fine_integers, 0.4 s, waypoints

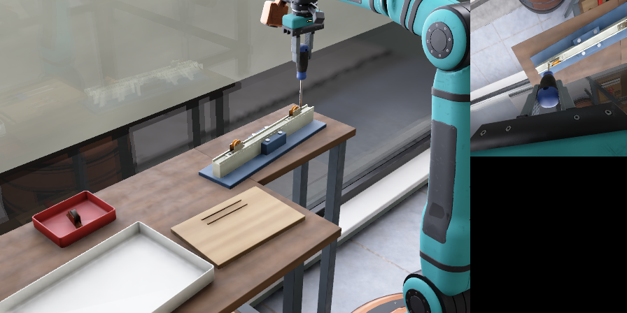R 679 -113 227, 0 0 -100, 4 100 0, 31. Camera -470 968 817, 70 -51 -50, -60 -80 -1
67922,-11281,22659,-633,-31382,64,3107

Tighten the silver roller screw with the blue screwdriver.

67883,-11433,22440,-8733,-30213,20,2160
